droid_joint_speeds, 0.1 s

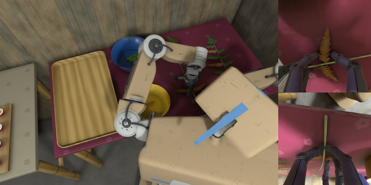R joints 112 -5 -104 117 -68 -17 87, 343 14 17, 34 24 -91, -57 82 0, 0, tips 0 -8 146, 0 7 146. L joints 117 1 -114 93 -65 22 20, 387 72 19, -2 -1 -100, 95 30 -3, 32, tips 0 24 146, 0 -24 146. Torso joints 331. Base. Camera -167 151 949, 45 17 -88, 25 -97 -6

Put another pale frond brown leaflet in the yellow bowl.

[0.00, 0.00, 0.00, 0.00, 0.00, 0.00, 0.00, 1.00, 0.000, 0.000, 0.000, 0.000, 0.000, 0.000, 0.00, 0.00, 0.00, 0.00, 0.00, 0.00, 0.00, 0.76, 0.000, -0.025, 0.000, 0.000, 0.020, 0.000, 0.000, 0.000, 0.000, 0.00]
